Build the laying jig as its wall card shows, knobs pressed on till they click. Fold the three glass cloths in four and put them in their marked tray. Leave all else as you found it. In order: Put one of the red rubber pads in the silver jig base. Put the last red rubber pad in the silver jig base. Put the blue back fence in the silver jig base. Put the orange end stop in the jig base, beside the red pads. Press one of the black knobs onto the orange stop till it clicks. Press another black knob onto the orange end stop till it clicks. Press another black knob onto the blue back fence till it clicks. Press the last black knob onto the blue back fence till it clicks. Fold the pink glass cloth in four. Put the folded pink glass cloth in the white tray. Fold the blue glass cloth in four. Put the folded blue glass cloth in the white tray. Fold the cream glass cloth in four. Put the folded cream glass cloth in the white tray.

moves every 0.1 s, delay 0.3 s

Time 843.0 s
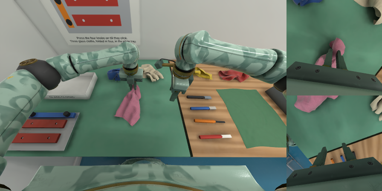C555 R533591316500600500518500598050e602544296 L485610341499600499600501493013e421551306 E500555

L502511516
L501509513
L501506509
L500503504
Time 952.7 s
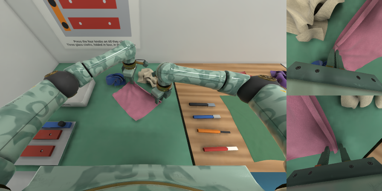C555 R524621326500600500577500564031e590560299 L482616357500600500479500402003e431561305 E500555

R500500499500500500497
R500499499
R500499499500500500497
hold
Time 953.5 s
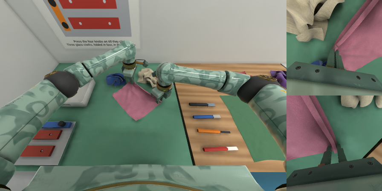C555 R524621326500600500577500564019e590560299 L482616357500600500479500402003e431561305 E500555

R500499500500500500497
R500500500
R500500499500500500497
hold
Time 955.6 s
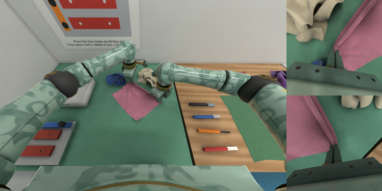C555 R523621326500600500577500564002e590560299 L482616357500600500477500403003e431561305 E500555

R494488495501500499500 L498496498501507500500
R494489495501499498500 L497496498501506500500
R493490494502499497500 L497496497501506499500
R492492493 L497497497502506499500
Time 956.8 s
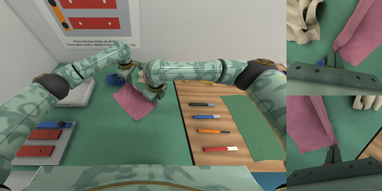C555 R515610319509599508576489564002e582550305 L479612355504600506452508413002e423562303 E500555

R491499491502500498500 L496500496503506498500
R491500491502500497500 L496500496503506498500
R491501491502500497500 L496500497503505498500
R490502491502500498500e485502502 L497501497503505497500
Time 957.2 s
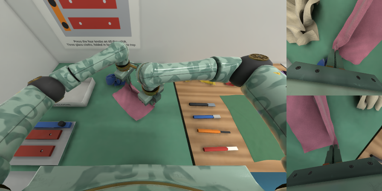C555 R511609316512599510575484565002e577548306 L477612353507599510445513418002e419564302 E500555

R490503491502500498500 L496502496503506497500
R491504492502500497500 L496502496503506498500
R492504492503500497500 L496502497503506498500
R492506492503500498500 L497503497503505497500
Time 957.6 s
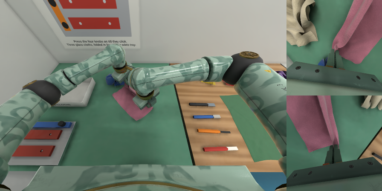C555 R507610312516598513574479564002e570547308 L476613352512598514439518423002e414566299 E500555

R492507493503500498500 L497503496504505497500
R492507493502500497500 L496504496504505497500
R493508493502500497500 L497504497504505496500
R494509493503500497500 L497505497503505496500
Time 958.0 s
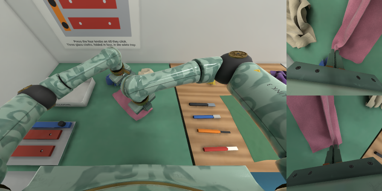C555 R503612309520597517573474563002e564547308 L474614351516597517434524429002e410568296 E500555

R494509494503500497500 L497505497503504496500
R495506495502500497500 L497504497503503497500
R496504496501500498500 L498503498502503498500
R498502497 L499501499
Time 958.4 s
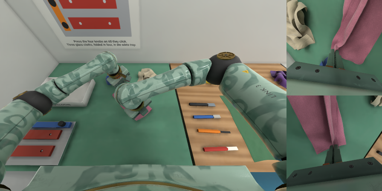C555 R501616307524595521572468562002e557548308 L473616350523595521430531436002e405571293 E500555

hold
hold
hold
hold
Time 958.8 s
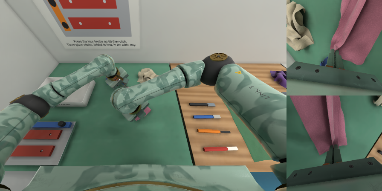C555 R499618305526594522571466562002e553548308 L472617349526594522429534439002e403573290 E500555

R500500500 L500500499500500500540
L500500499500500500540
L500500500500500500540
R500499499501500500500 L500499500500500500540
L501499500500500500530
hold
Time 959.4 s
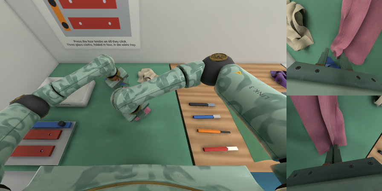C555 R499618305526594522571466562002e553548308 L472617349526594522429534439042e403573290 E500555

hold
R500500500
L500499499
hold
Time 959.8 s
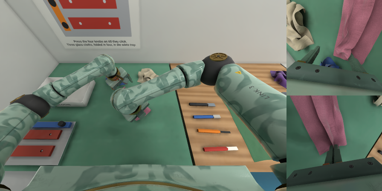C555 R499618305526594523571465561002e553548308 L472617349526594522429534439091e403573290 E500555

L500498499499500501500
L500496499498500503500
L500493499495500506500
L499489498492500509500
L500487498491500510500
L501486497492500510500
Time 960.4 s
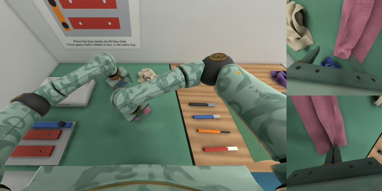C555 R499618305526594523571465561002e553548308 L472616349523595520428531438091e404572291 E500555

L503486495493500509500
L503487494493500508500
L503488494494500507500
L503490496495500505500
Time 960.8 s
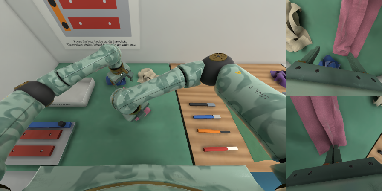C555 R499618305526594523571465561002e553548308 L472611348510599508425513435091e410565298 E500555

L502494497497500503500
hold
L500499499500500501500
hold
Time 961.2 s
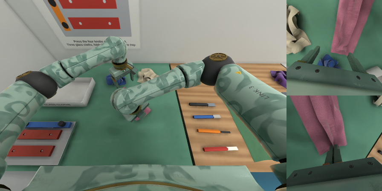C555 R499618305526594523571465561002e553548308 L473607346501600500424501435091e415559302 E500555

hold
hold
L500505501500500500460
L499511503500500500460
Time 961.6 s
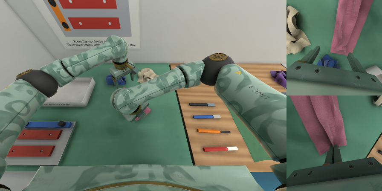C555 R499618305526594523571465561002e553548308 L473606346500600500424500435091e416558303 E500555

L499517505500500500460
L500522506500500500460
L500524505500500500460
L500524503501500500489
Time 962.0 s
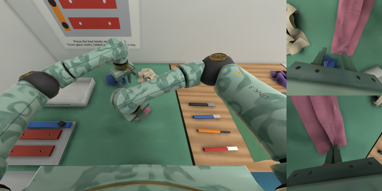C555 R499618305526594523571465561002e553548308 L473609347500600500424500435051e416559303 E500555

L500519502
L500514500
L500507500
hold
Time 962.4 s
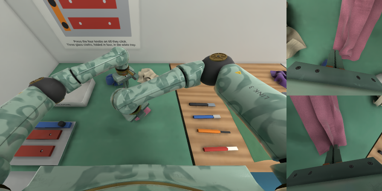C555 R499618305526594523571465561002e553548308 L473620349500600500424499435002e419565301 E500555

hold
hold
hold
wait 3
L497499498
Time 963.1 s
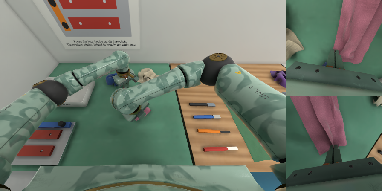C555 R499618305526594523571465561002e553548308 L473622349500600500424500435002e419567301 E500555

L495499496
L492499494
L490499492
L488499492
L489500492
L489500492
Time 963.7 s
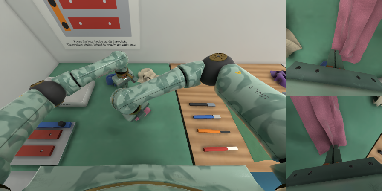C555 R499618305526594523571465561002e553548308 L471622348500600500424500435002e417567300 E500555

L489500491
L489499491
L489499492
L489499492
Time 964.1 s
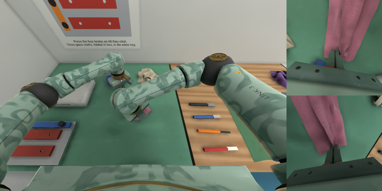C555 R499618305526594523571465561002e553548308 L466622345500600501424500435002e411567298 E500555

L489500492
L488500492
L489500492
L489499492
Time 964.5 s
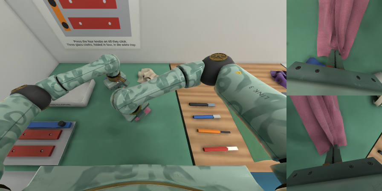C555 R499618305526594523571465561002e553548308 L462622341500600500424500435002e406567295 E500555

L489499492
L489500492
L489500492
L489499492
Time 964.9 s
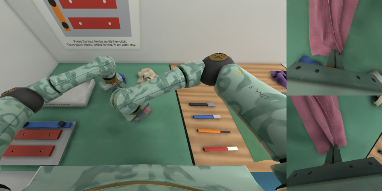C555 R499618305526594523571465561002e553548308 L457622338500600501424500435002e401567292 E500555

L489499492
L491500493
L493500495
hold
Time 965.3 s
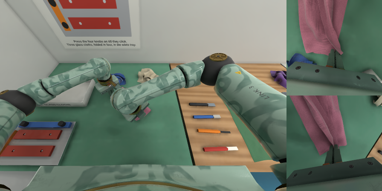C555 R499618305526594523571465561002e553548308 L452622335500600501424500435002e396567289 E500555

hold
hold
hold
L500497499
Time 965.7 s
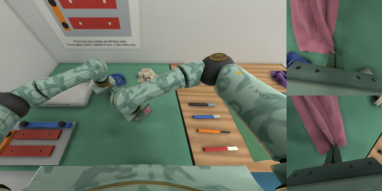C555 R499618305526594523571465561002e553548308 L449622333500600500424500435002e393566287 E500555

L500493499
L500489499
L500487499
L500489499
L500492499
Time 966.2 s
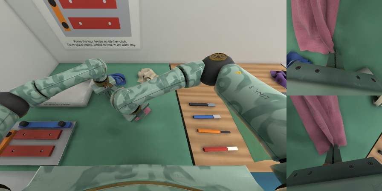C555 R499618305526594523571465561002e553548308 L449621333500600500424500435002e393566287 E500555

L500495500
hold
hold
hold
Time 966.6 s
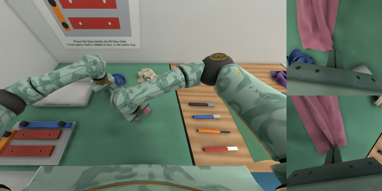C555 R499618305526594523571465561002e553548308 L449617333500600500424500435002e392563288 E500555

L505497501499500500540
L509494503499500500540
L515491505500500500540
L518490507500500500540
L520488508500500500540
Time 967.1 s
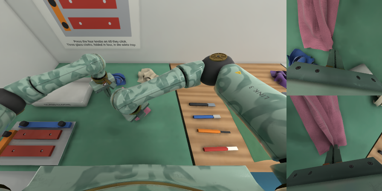C555 R499618305526594523571465561002e553548308 L450616333500600500424500435011e393563289 E500555

L520488508500500500520
L521488508
L520488508
L516490506
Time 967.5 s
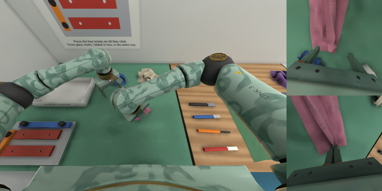C555 R499618305526594523571465561002e553548308 L457612336500600499424499435091e398561294 E500555

L512492504
hold
L502498500
hold
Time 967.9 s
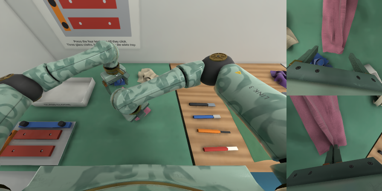C555 R499618305526594523571465561002e553548308 L465607339500600499424499435100e405558299 E500555

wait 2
L500500500501500500460
L500500500501500500460
L500499499500500500460
L500499499500500500460
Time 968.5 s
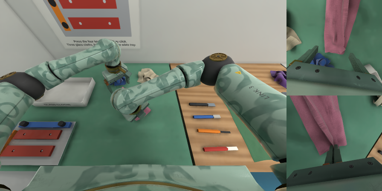C555 R499618305526594523571465561002e553548308 L466607340500600499424499435100e407557299 E500555

L500499500500500500460
L500500500500500500486
Le501504499
hold
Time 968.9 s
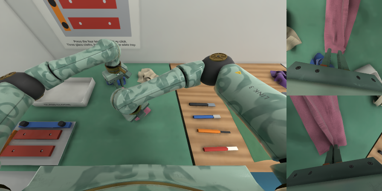C555 R499618305526594523571465561002e553548308 L466607340500600500424500435007e406557299 E500555

L500501499
L501505500
L502510502
L502514503
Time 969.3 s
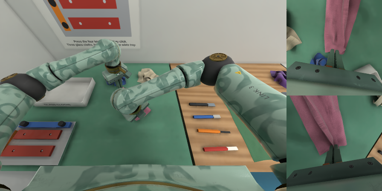C555 R499618305526594523571465561002e553548308 L466607340500600500424500435003e407558299 E500555

L502517503499500500500
L501518502
L501518502
L501518501
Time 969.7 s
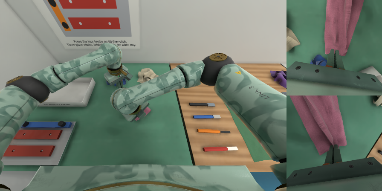C555 R499618305526594523571465561002e553548308 L467612341500600499424499435003e408561299 E500555

L501516500
L500512500
L500507500
hold
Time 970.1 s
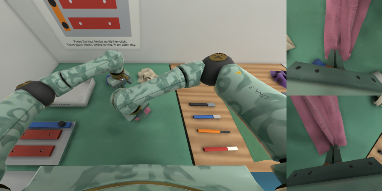C555 R499618305526594523571465561002e553548308 L467619342500600499424499435003e410565298 E500555

L500500499
hold
hold
hold
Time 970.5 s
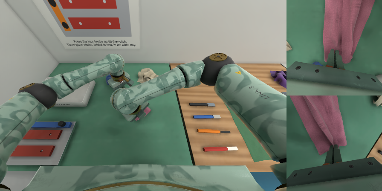C555 R499618305526594523571465561002e553548308 L467622342500600499424499435003e411567297 E500555

L500501499
hold
L500501500
L500501500
L500501500
L500501499
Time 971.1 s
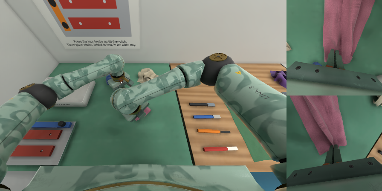C555 R499618305526594523571465561002e553548308 L467623341500600499424499435003e411568297 E500555

L500502499
hold
hold
L499501499500500501527
L497501497
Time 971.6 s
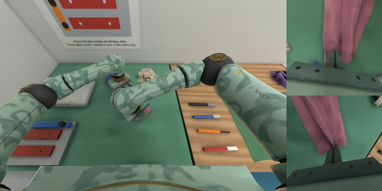C555 R499618306526594523571465561002e553548308 L467623342500600499424499435003e411568297 E500555

L497501497
L498501498
hold
hold
L498501498500500500530
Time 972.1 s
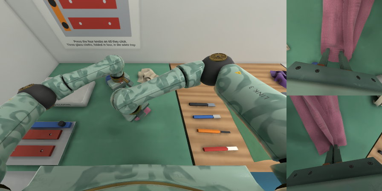C555 R499618305526594523571465561002e553548308 L467623341499600499424499435030e410568297 E500555

L497501497
L497501496
L499501498499500500500
hold
L499501499
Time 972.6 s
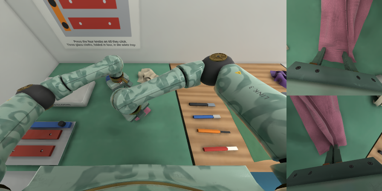C555 R499618306526594523571465561002e553548308 L466623341499600500424499435060e409568296 E500555

hold
hold
L499501499500500500530
L498501497
L496501496
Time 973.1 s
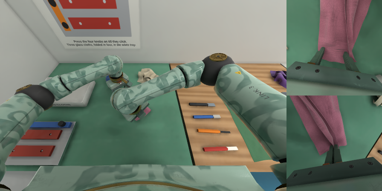C555 R499618305526594523571465561002e553548308 L465623340499600499424499435060e408568296 E500555

hold
hold
hold
hold
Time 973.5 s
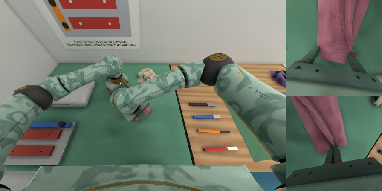C555 R499618305526594523571465561002e553548308 L465623339500600499424499435090e407568296 E500555

R500499500500500500540
R500499500500500500540
R500500499500500500540
R500500499500500500534
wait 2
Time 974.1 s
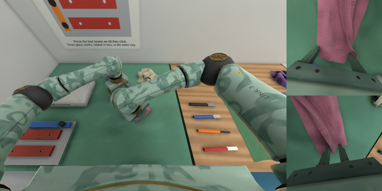C555 R499618306526594523571465561041e553548308 L464623339500600499424499435090e407568296 E500555

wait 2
R500498500499500501500
R499496500497500503500
R499494500495500505500
R498491500493500508500
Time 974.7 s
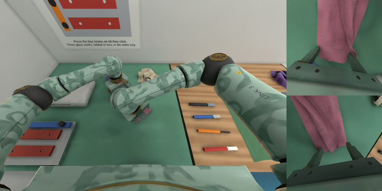C555 R499618305526594523571465561075e553548308 L464623339500600499424499435090e407568296 E500555

R497489501492500509500
R498489502492500509500
R498490502492500509500e520510498
R498490503493500509500
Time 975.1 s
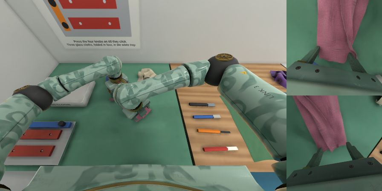C555 R499616305521596518573472563075e558549308 L464623339500600499424499435090e407568296 E500555

R499491504494500508500
R499493503495500506500
R499496502497500504500
hold
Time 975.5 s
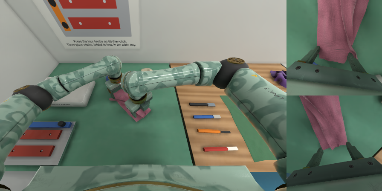C555 R498611306506600505575492565075e566552307 L464623339500600499424499435090e407568296 E500555

hold
hold
R500499499
hold
